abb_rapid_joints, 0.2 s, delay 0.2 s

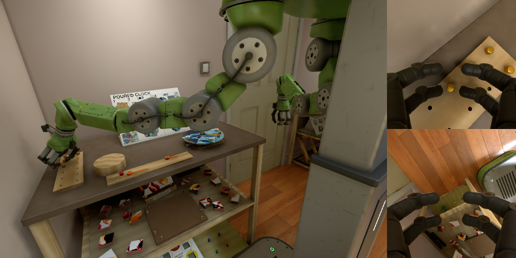R joints 37 -38 96 51 126 140 -61, 368 -414 849, 0 0 -100, -86 51 0, 30, tips 18 -23 131, 18 23 131, -18 23 131, -18 -23 131. L joints 44 41 31 27 21 -79 114, 594 705 876, 37 38 -85, 72 -69 0, 23, tips 19 20 131, 18 -19 131, -18 -20 131, -18 19 130. Torso joints 639. Base. Camera -230 537 1211, 81 -47 -34, -51 -86 -5
T_ROB_R: MoveAbsJ [37.3,-37.8,96.2,50.8,126.3,140.1,-60.8], vmax, fine, tool0;
T_ROB_R: g_MoveTo 29.9;
T_ROB_R: Set_thumb [18.4,-22.8,130.7];
T_ROB_R: Set_index [18.4,23.0,130.5];
T_ROB_R: Set_middle [-18.4,22.9,130.5];
T_ROB_R: Set_ring [-18.4,-22.8,130.7];
T_ROB_L: MoveAbsJ [44.4,40.9,31.0,26.9,21.5,-79.0,114.1], vmax, fine, tool0;
T_ROB_L: g_MoveTo 23.2;
T_ROB_L: Set_thumb [18.7,19.8,130.6];
T_ROB_L: Set_index [18.4,-19.4,130.5];
T_ROB_L: Set_middle [-18.4,-19.7,130.7];
T_ROB_L: Set_ring [-18.4,19.3,130.1];
Set_torso [638.7];
Set_base [0.0,0.0,0.0];

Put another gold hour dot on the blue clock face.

T_ROB_R: Set_index [18.4,23.1,130.2];
T_ROB_R: Set_middle [-18.4,23.0,130.3];
T_ROB_R: Set_ring [-18.4,-22.3,130.9];
T_ROB_L: MoveAbsJ [44.4,41.3,29.0,26.4,20.5,-76.2,113.2], vmax, fine, tool0;
T_ROB_L: Set_middle [-18.4,-19.3,130.2];
T_ROB_L: Set_ring [-18.4,19.4,129.9];
